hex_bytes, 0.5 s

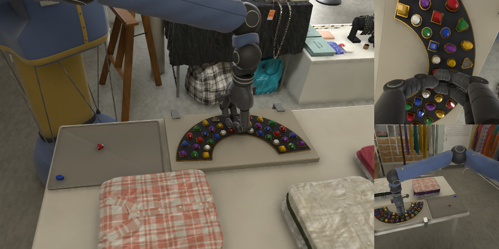R 178 704 789, -1 100 0, -36 0 93, 0, tips 0 -7 156, 15 5 158, -15 5 158. Base. Camera 725, 2 66 75, 100 -3 0

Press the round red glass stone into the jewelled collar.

8088118DE800800800FFF8007D981F80081D81A80081D817800800800
